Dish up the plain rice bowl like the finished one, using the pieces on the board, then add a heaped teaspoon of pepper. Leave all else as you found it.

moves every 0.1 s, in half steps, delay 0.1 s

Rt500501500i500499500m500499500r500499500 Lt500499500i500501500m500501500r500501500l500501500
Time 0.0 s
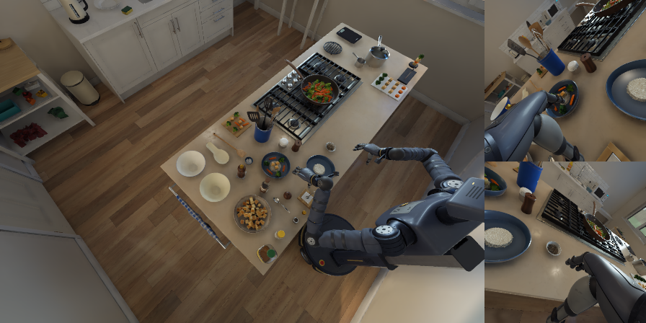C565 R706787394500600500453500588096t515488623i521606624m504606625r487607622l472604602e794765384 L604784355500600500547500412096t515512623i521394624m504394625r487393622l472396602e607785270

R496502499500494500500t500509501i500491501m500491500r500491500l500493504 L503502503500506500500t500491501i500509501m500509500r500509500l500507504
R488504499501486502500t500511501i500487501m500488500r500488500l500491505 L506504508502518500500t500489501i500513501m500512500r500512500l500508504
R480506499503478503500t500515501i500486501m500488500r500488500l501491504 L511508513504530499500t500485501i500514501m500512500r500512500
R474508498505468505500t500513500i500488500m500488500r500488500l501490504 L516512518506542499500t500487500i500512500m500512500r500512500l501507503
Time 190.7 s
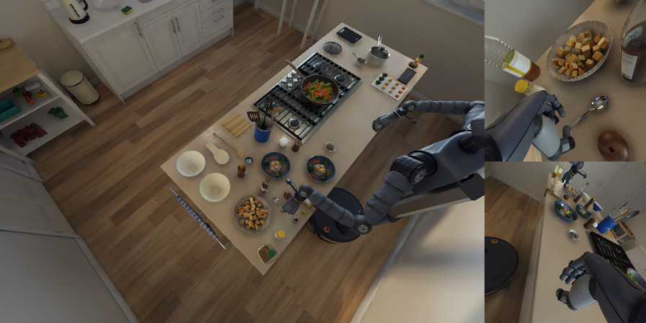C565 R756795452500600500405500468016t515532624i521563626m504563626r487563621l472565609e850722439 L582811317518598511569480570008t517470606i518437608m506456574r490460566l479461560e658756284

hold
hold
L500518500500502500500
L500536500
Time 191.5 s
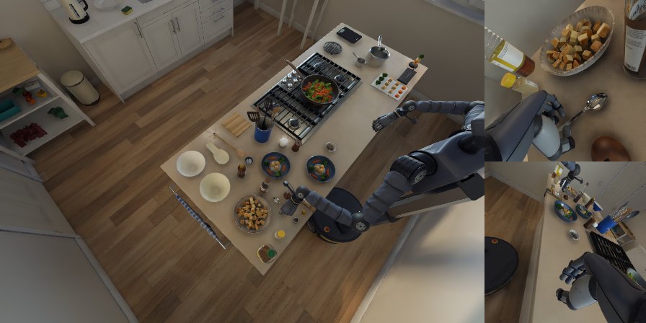C565 R756795452500600500405500468016t515532624i521563626m504563626r487563621l472565609e850722439 L581821317517598510569481570008t517470606i518437608m506456574r490460566l479461560e658758286

L502516500
L502508499
L500504500
L500502500
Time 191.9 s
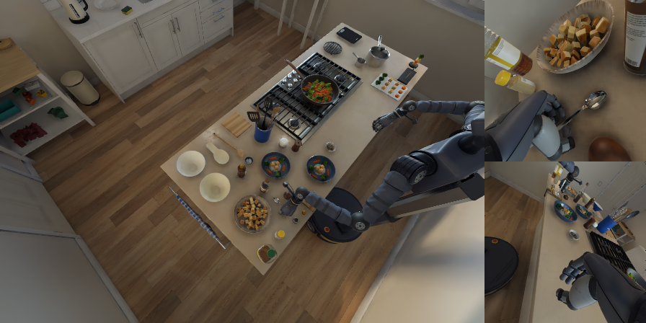C565 R756795452500600500405500468016t515532624i521563626m504563626r487563621l472565609e850722439 L581823317517598510569481570008t517470606i518437608m506456574r490460566l479461560e659759287

hold
Li499499500
Lt500496500i500504500
Lt500495500
Li500504500
Li501505500
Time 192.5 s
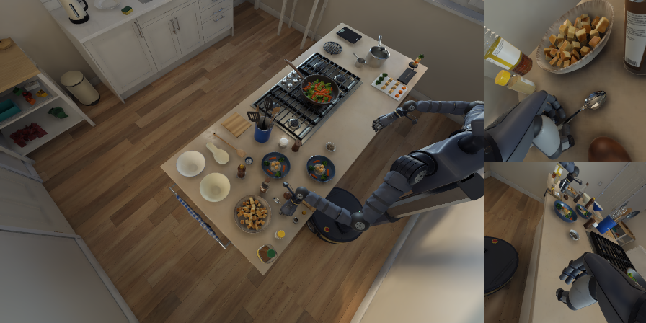C565 R756795452500600500405500468016t515532624i521563626m504563626r487563621l472565609e850722439 L582823317517598510569481570002t518466606i518440607m506457574r490460566l479461560e659759287

Lt500498500
Li501504500
Lt500498500i500505500
Lt500497500
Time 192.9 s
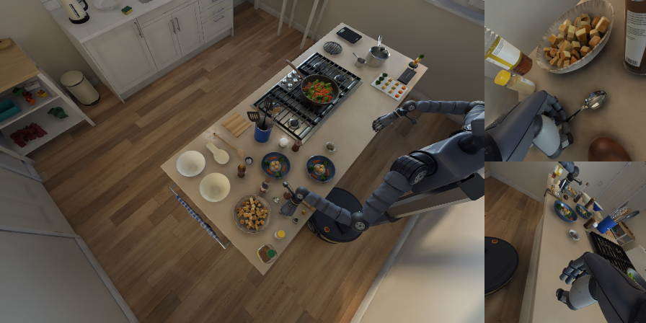C565 R756795452500600500405500468016t515532624i521563626m504563626r487563621l472565609e850722439 L582824317517598510569481570000t517464606i519445608m506456574r490460566l479461560e659759287

Lt500501500i499500500
Lt501494496i501505496m500500498r500500499l500500499
Lt502487491i503511492m500500497r500500497l501500497
Lt503482489i504516489m500500497
